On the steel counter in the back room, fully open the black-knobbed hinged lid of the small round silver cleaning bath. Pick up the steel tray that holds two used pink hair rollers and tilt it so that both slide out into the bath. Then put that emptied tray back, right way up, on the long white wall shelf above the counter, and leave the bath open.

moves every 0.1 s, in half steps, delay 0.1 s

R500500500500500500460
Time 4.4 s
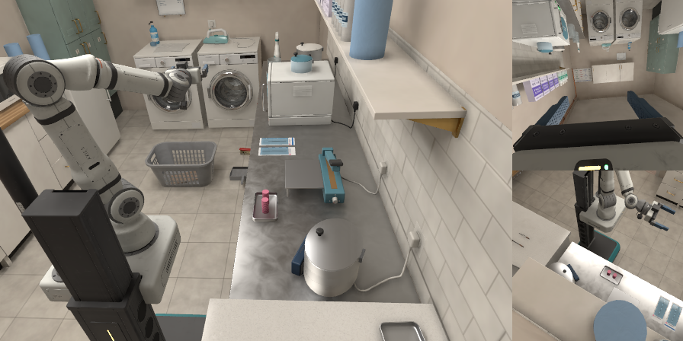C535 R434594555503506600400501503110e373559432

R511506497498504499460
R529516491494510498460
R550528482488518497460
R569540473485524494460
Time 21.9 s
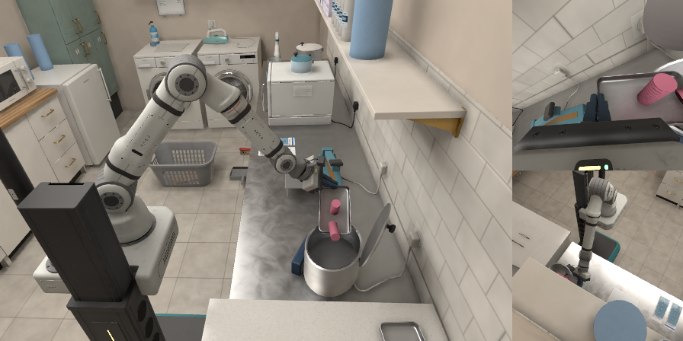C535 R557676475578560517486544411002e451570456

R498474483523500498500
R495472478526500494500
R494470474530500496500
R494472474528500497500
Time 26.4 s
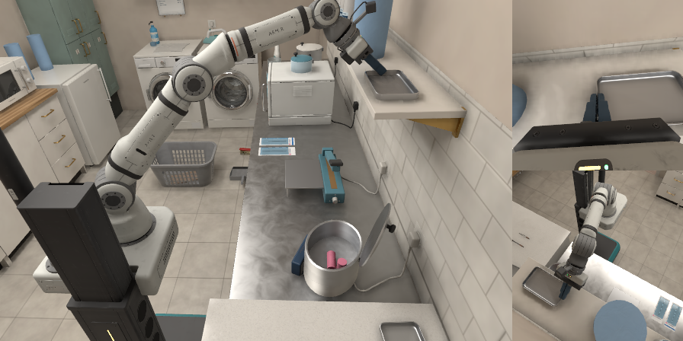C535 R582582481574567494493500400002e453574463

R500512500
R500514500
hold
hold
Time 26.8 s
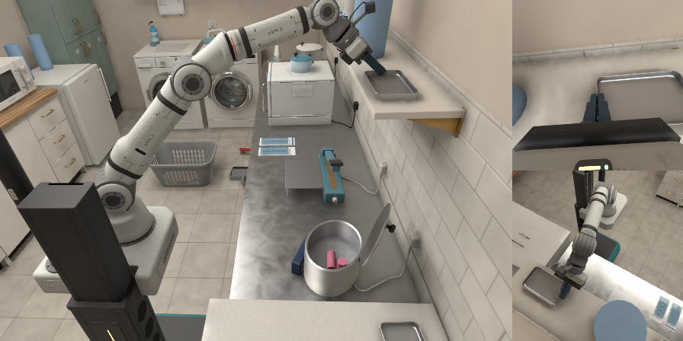C535 R582582481575566495493500400002e453573462

R504508501499500502528
R504504501
R504502501
R500498500
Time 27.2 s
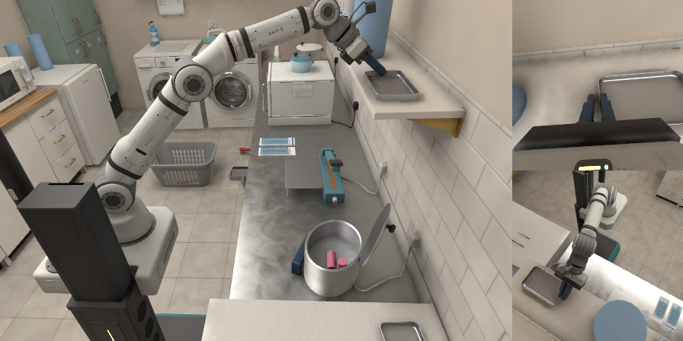C535 R582582481574567494493500400016e453574463

R494484500
R485470502
R462460504
R435458504
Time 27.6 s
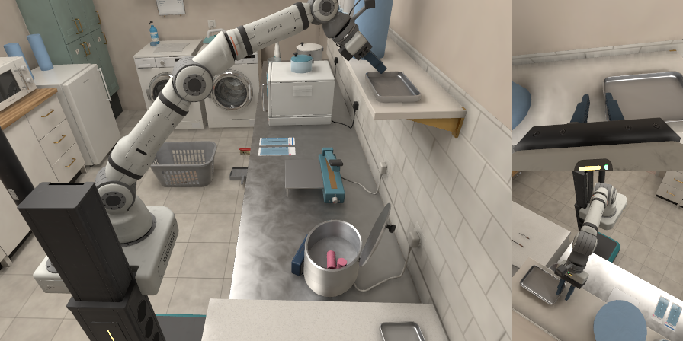C535 R580579481574567494493500400030e453574463

R408464505
R393474505
R395482508
R405484508
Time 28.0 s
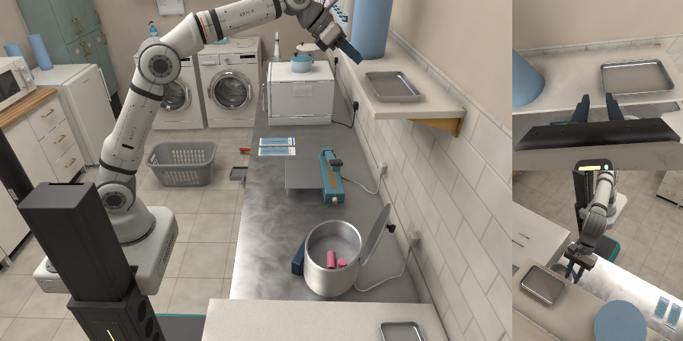C535 R562572482574567494493500400030e435560460

R424488505
R445492504
R472498503
R491500502
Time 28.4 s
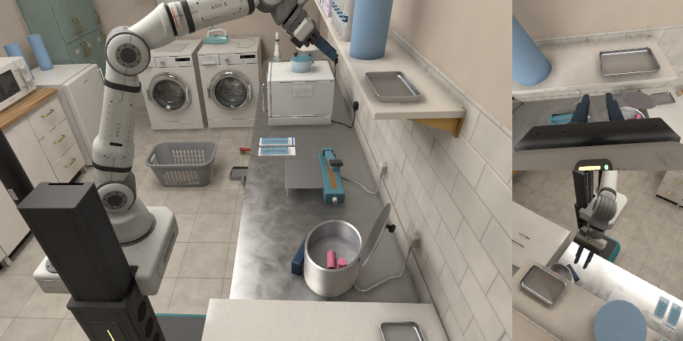C535 R548570483574567494493500400030e419552457

hold
hold
hold
hold
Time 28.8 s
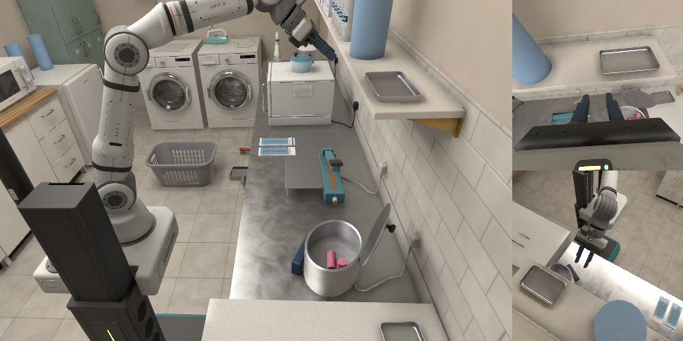C535 R547570483574567494493500400030e418552457

hold
hold
hold
hold
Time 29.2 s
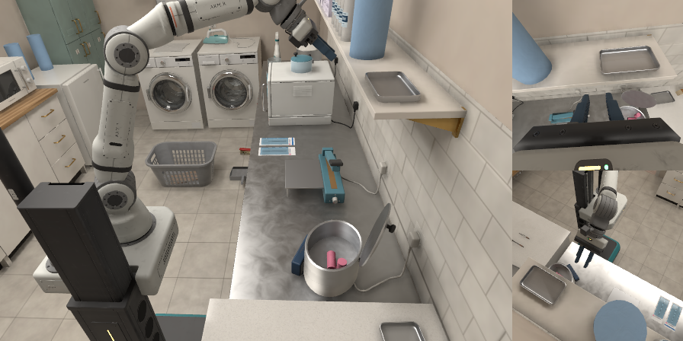C535 R547570483574567494493500400030e418552457

hold
hold
hold
hold
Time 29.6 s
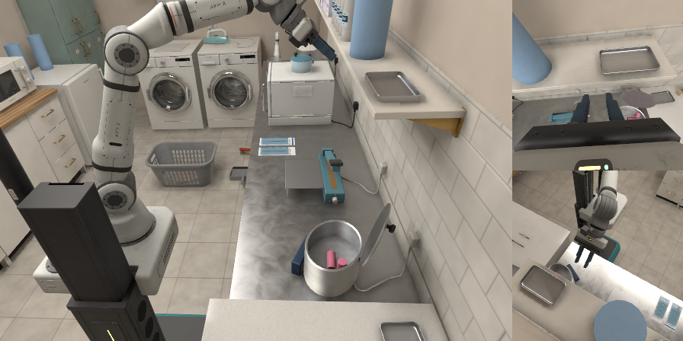C535 R547570483574567494493500400030e418552457

done
